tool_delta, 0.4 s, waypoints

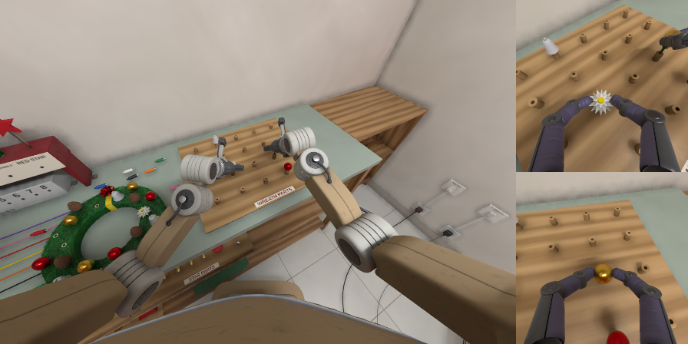R 71 467 515, -16 71 69, 98 0 22, 24, tips 0 -18 145, 0 22 146. L -99 476 427, 16 71 69, 98 0 -22, 28, tips 0 21 145, 0 -23 146. Base. Head 0 50. Camera 541, 0 77 64, 100 0 0

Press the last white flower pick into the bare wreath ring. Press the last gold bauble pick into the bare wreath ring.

R523492447501500499485t500515494i500475490 L543490470501500499485t500468483i500547472 B500500500
